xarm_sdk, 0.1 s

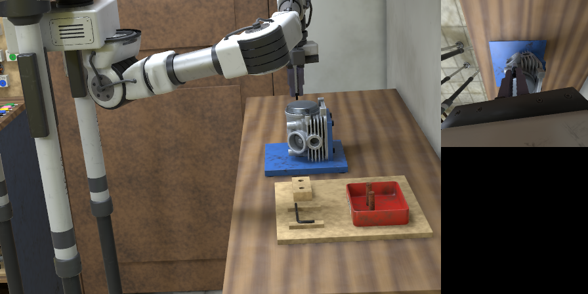R 637 242 171, 0 0 -100, 98 22 0, 9. Base. Camera 628 -1573 657, -10 94 -32, 99 8 -8
arm.set_servo_cartesian([637.2, 242.4, 171.0, 180.0, -0.1, 102.6])
arm.set_gripper_position(69)
base.move(0.0, 0.0, 0.0)

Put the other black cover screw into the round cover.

arm.set_servo_cartesian([638.2, 242.7, 168.0, 180.0, -0.2, 102.6])
arm.set_gripper_position(52)
